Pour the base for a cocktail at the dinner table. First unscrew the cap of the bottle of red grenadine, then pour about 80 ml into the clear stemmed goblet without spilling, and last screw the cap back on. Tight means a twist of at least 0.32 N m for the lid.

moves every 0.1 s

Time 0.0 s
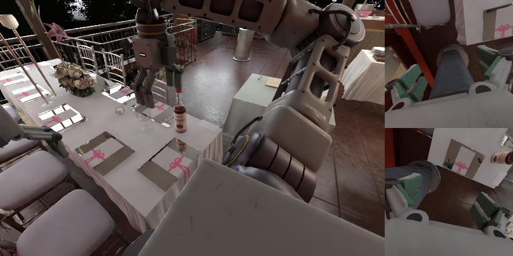C540 R479555350500600500551500586112e577520352 L422566292500600499550501586112e385530201

R501498498 L500499498500500500460
R501499499499502500500 L501499499500500500460
R501501501497506499500 L501499500500501500460
R502505504493513498500 L501499502501501500460
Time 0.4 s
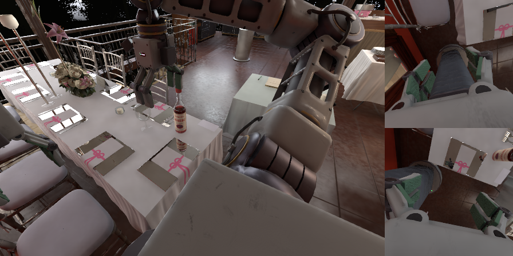C540 R479556351501600497556502583112e577520352 L422566293500600499551501586070e385530202

R504509507489522497500 L501499504501502500500
R505512510484531496500e501502500 L502500506501503500500
R506516513480539494500e504500497 L503500508502504501500
R506518515479545494500e507499494 L504500510502505501500
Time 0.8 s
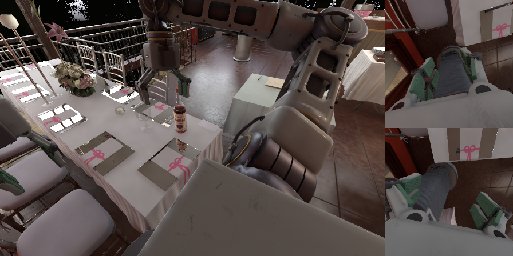C540 R481563356500596472588513545112e578521352 L423566296499600501555499584060e386530203

R506518516479547494500e510494489 L504500511502506500500
R505517516479547495500e512491486 L504501513503506500500
R505518516478547497500e513490483 L504501515503507501500
R504517516477545499500e514492482 L505501517503508501500
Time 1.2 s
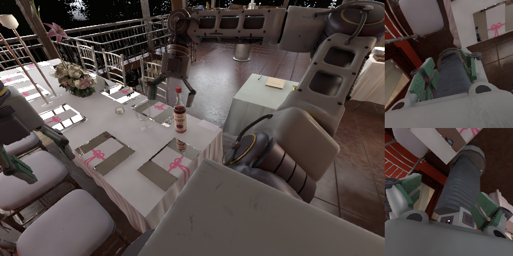C540 R482571363478583449596510475112e584518345 L425567303499600504563497578060e387531208

R504516517475543502500e514495483 L506502519503508501500
R504515517473541504500e514499485 L505502520504509501500
R504515516470540506500e514503487 L506501521504509502500
R503515516467539507500e513507490 L506502522504510502500
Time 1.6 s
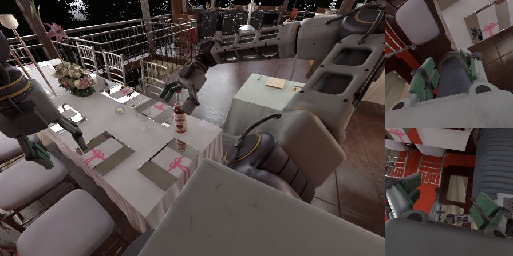C540 R484579370441557443565491424112e590517338 L427569312498600509572495569060e390532214

R504516517464538507500e511509493 L506502522504510502500
R505517519462537506500 L506502523504510502500
R505518520460536503500 L506502523504510502500
R506519521458534501500 L506502522504510502500
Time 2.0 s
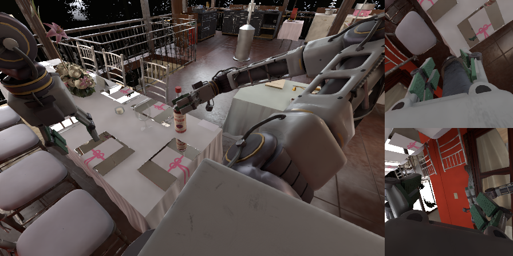C540 R485586378412525460521446418112e594520335 L429570322497599514582494557060e393533221

R507522521457533497500 L506502523504510502500
R507524522456531494500 L506502523504510502500
R507525524456530492500 L506502523504510503500
R508527525456530491500 L506502523504510503500
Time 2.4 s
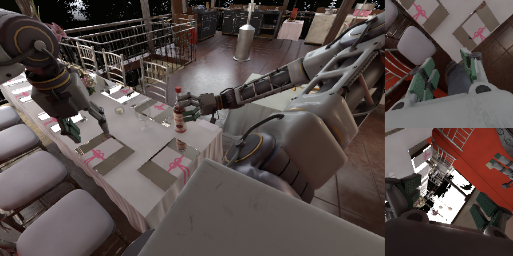C540 R488597389402519490485407466112e594520335 L431571333496598519590495544060e397534227

R508528526456531493500 L506502522504510503500
R508528526456532496500 L506502521504509502500
R508528525457533501500 L506501520504508502500
R509526525459533506500e500511508 L505501519504508503500
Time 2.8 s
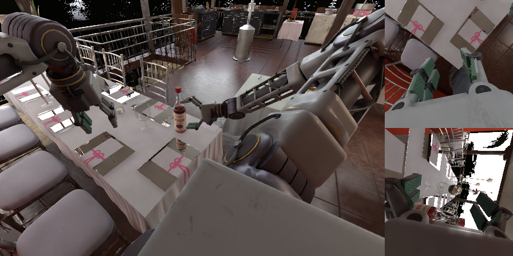C540 R491610400406527521482409537112e592519336 L433573342496597524595496532060e402534233

R508524523462532511500e502518509 L504501516503507503500
R507523521465531514500e504522509 L504501513503506502500
R506522519469529516500 L504500511503505502500
R505519518472528516500 L503499509502505502500
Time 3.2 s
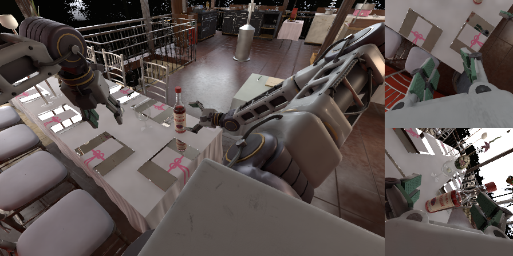C540 R494621410416527547523439576112e594527339 L434574348495596528597498523060e406535236

R505518518473527517500 L503499508502504501500
R505518518473527519500 L503500508502504501500
R505518518475526520500 L502499507502503501500
R504515515479523517500 L502499505501503501500
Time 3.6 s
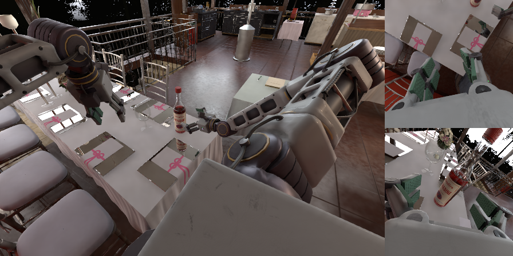C540 R497630418431529566564482575112e593535343 L435574352495595530598499518060e408536239

R503510512484518514500 L502499504501502501500
R502505508490512509500 L502499502
R501502504495507505500 L501498500501501501500
R501499501498503502500
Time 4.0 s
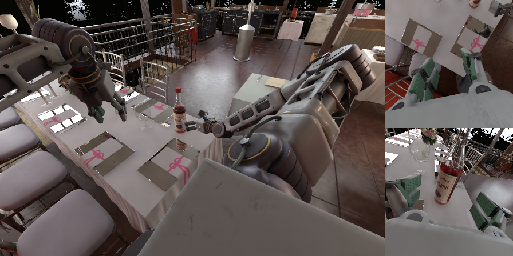C540 R498633421438531572576500565112e592538346 L436575353495595531599500516060e409536240

L500498498500500500500
hold
hold
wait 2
R500496498 L501498497
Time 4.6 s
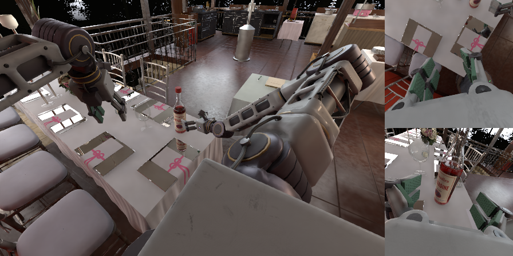C540 R498633421438531572576500565112e592538346 L436575353495595530599500516060e409536240

R500495498 L501497496
R500496498
hold
hold
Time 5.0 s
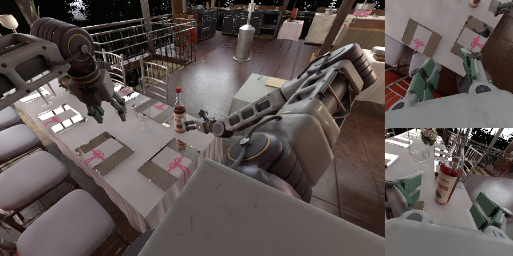C540 R498632421438531572576500565112e592538346 L436574353495595530599500516060e409535240

hold
R497499502
R493501506
R485504513
R478507520
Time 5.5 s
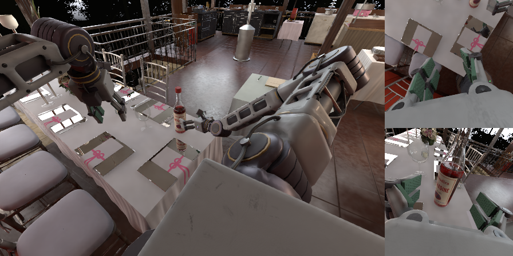C540 R494634424438531572576500565112e590540349 L436574353495595530599500516060e409535240

R473510526
R472511529
R474511528
R478508524500500500490
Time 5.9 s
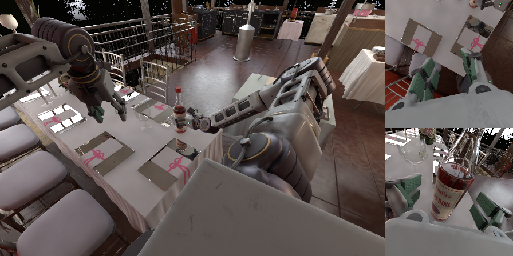C540 R483639436438531572576500565112e581549357 L436574353495595530599500516060e409535239

R485505517
R491502511500500500481
R495500505
R498499502
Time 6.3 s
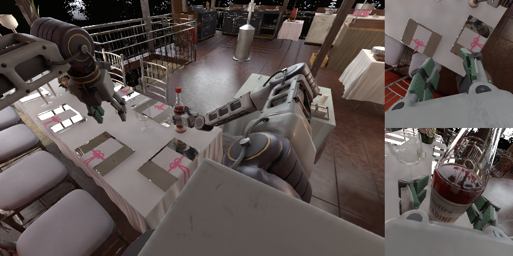C540 R478641442438531572575500566092e577553360 L436574353495595530599500516060e409535239

hold
R500498499
R500498499500500500460
R500498499500500500460
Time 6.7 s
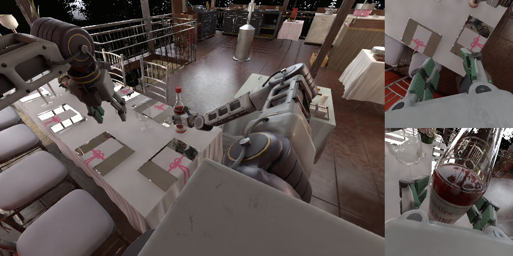C540 R478642442438531572576500566084e576553360 L436574353495595530599500516060e409535239

R500498499500500500460
R499498497500500500460
R499498497500500500490
R499494497500500500490
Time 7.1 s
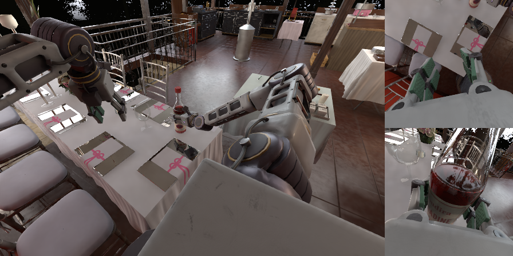C540 R478642442438531572576500565068e576553360 L436574353495595530599500516060e409535239

R499489497500500500490
R499479497
R500469498501500501500
R501469499e509495494
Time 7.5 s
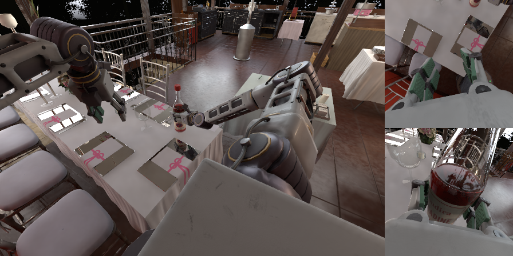C541 R478637441438532572576500565068e579551358 L436574352495595530599500516060e409535238

R501475498
R501485498
hold
R500495498
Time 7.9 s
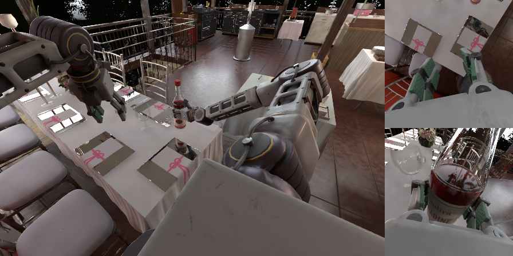C541 R478632442438531572576500565068e581549356 L436574353495595530599500516060e409535239

R500494498
R500493497
R499494494
R495494489
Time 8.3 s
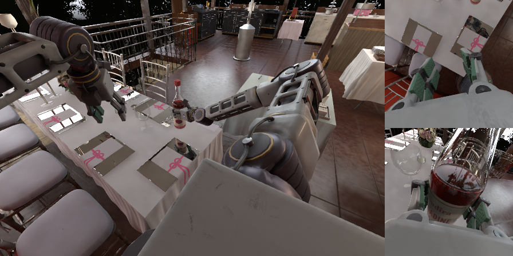C541 R477631441438531572576500565068e581549356 L436574352495595530599500516060e409535239

R489495482501500500500
R484495474503500500500
R478496465504500500500
R473496458505500501500
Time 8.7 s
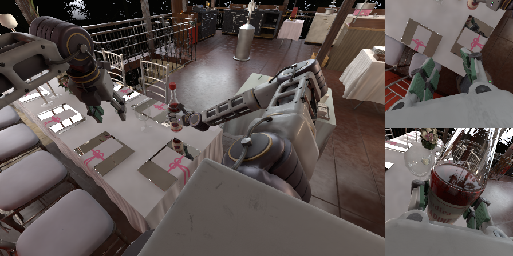C541 R471631432438528573576498565068e580550357 L436574352495595530599500516060e409535238

R469496454505499501500
R469496453506499501500
R468495454507499501500
R468495453507500501500
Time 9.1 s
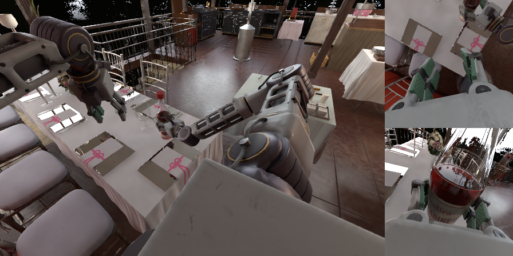C541 R459631413438521575576493565068e574555361 L436574353495595530599500516060e409535239

R468495453507500501500
R468495453507499502500
R468496452507499502500
R468496453506499501500e466525510
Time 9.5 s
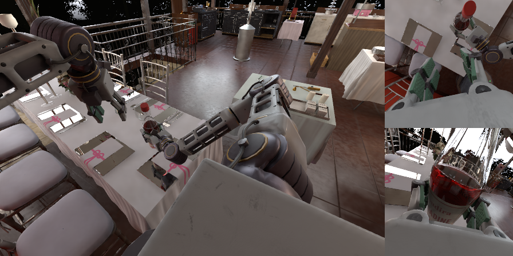C540 R446631394437511577576488564068e564566366 L436574353495595530599500516060e409535239

R470495456505499501500
R473494461505499501500
R479496467504500500500
R484496475
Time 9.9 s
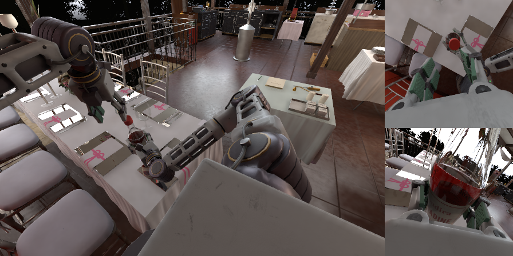C540 R435631378437506578576484563068e551575368 L436574353495595530599500516060e410535239

R489495483
R494496489501499501500
R497495494 L501498498
R500496497
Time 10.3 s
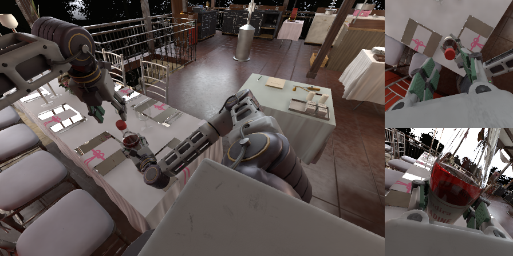C540 R432631373437504577576484563068e547578368 L436574353495595530599500516060e410535239

hold
hold
hold
L501501499
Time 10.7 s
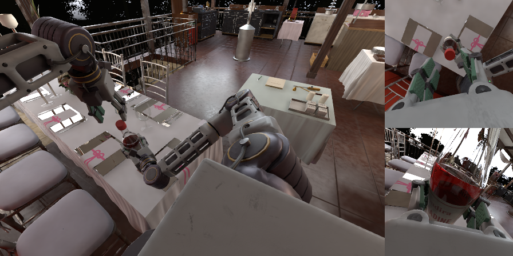C540 R432631373437504577576484563068e547578368 L436574353495595530599500516060e410535239

L501504501500500500497
L502511503
L502516505500500500497
L502520506
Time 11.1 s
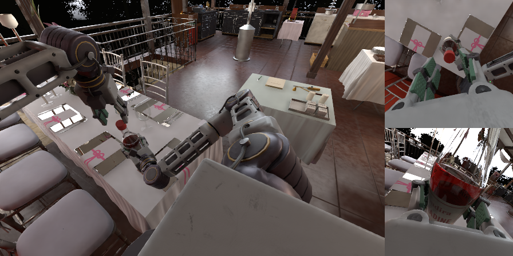C540 R432631373437504577576484563068e547578368 L437579355495595530599500516054e411537241

L501521506501500500497
L500518505
L500515503500500500497
L500510501
